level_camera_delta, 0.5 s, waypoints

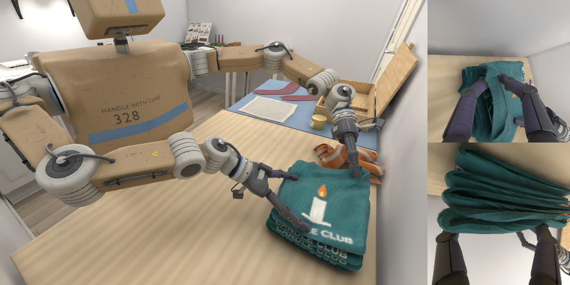R 198 388 315, 87 47 -15, 17 -1 99, 126, tips 0 -75 146, 0 74 147. L 360 357 372, -9 50 -86, -51 -76 -39, 0, tips 0 7 148, 0 -9 148. Base. Camera 468, -1 57 82, 100 1 0

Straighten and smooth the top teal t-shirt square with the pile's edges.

R500502500499500501500i500499500 L499508501t500492496i500512495 B500500500
